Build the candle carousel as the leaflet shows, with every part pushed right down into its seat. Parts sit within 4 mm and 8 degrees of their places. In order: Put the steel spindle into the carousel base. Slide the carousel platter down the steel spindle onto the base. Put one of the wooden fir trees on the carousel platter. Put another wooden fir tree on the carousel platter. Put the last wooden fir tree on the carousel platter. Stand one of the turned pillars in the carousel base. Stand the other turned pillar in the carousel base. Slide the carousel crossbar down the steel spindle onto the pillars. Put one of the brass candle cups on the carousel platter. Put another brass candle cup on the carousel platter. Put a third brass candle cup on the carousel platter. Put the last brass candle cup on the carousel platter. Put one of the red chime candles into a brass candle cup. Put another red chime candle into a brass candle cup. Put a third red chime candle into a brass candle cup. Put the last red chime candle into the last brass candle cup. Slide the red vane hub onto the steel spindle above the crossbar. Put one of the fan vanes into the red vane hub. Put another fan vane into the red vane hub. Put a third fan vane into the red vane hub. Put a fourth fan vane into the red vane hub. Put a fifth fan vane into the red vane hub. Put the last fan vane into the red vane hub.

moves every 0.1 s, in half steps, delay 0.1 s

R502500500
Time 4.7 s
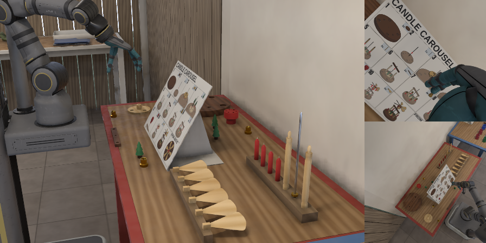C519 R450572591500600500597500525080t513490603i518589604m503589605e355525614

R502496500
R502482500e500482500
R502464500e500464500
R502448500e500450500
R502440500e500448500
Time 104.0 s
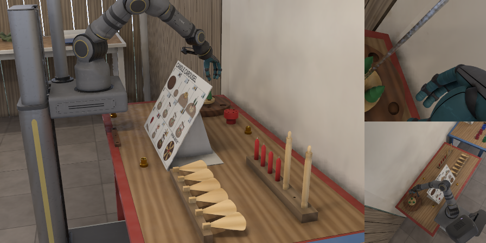C519 R531604686504600500573497568022t513523604i520558605m505559605e460519625

R515454413500528502500i500501500
R512464436500522502500
R506476457500514500500
R503488479500508500500
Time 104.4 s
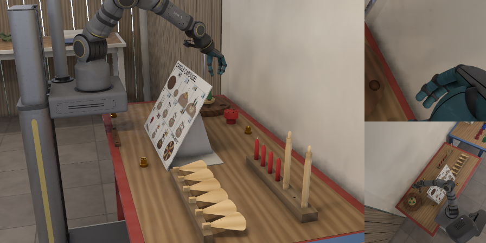C519 R533596671503600500583497556026t513520604i520559605m505559605e452514620

R503496492
hold
hold
hold
B500497500
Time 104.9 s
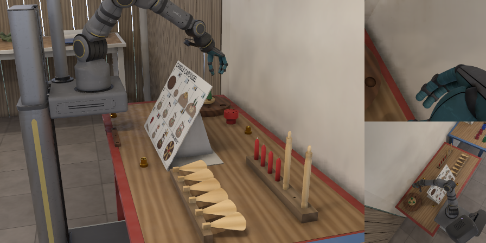C519 R534595669503600500584497554026t513520604i520559605m505559605e451513620

B499490500
B498479500
B497467500
B497456500
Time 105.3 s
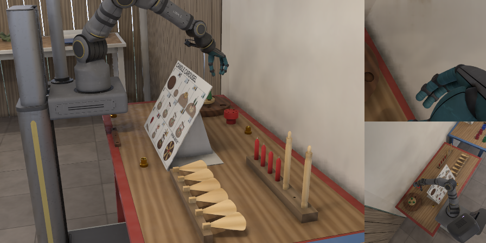C519 R535595662504600499584497554026t513520604i520559605m505559605e452513612

B496447500
B495440499
B494436499
B494433500
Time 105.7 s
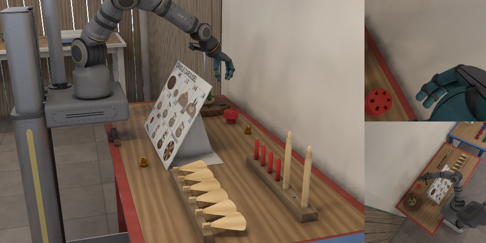C519 R539595637503600500585497553026t513520604i520559605m505559605e456513588

B494432500
B495433500
B495436500
B495442500
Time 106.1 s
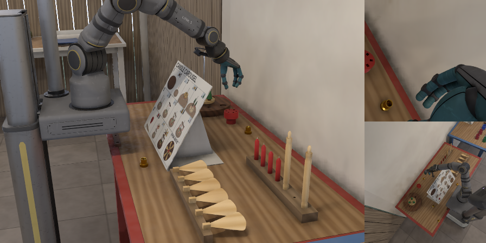C519 R544595609503600500584497553026t513520604i520559605m505559605e460513560

B495450499
B497459499
B498470500
B499481500
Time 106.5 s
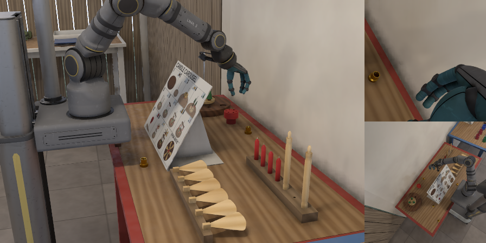C519 R547595591503600500585497553026t513520604i520559605m505559605e463513542

hold
hold
hold
hold
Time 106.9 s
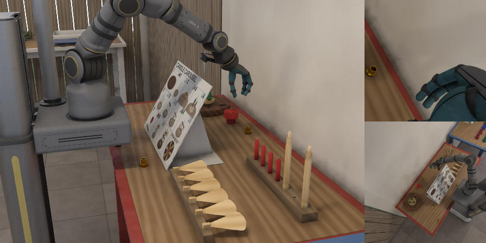C519 R547595590504600500585497553026t513520604i520559605m505559605e463513540

hold
R504498487500504500500
R508496471500508500500
R514494440500518500500
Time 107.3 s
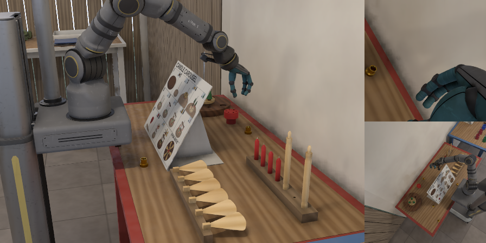C519 R547595588503600500586497551026t513520604i520559605m505559605e463512540

R520492412500528502500
R525490391500536502500
R528490381500540502500
R529490375500542502500
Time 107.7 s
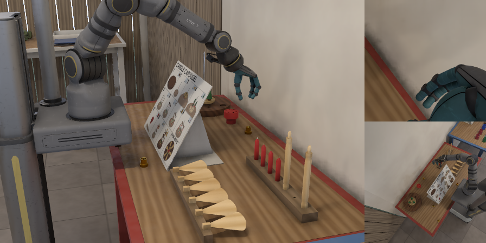C519 R552593570502600499594498533026t513520604i520559605m505559605e460511538

R529490373500542502500
R529490371500542502500
R529490371500542502500
R529490373500540500500e507516479
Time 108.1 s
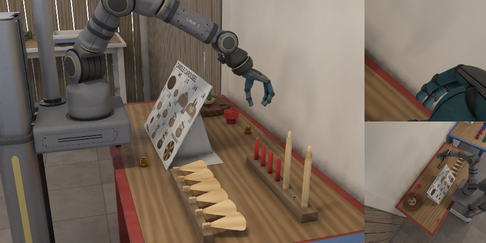C519 R556592549501600500599499510026t513520604i520559605m505559605e459512536

R529492373500538500500
R527492371500536500500
R527494373500532502500
R526494381500528500500
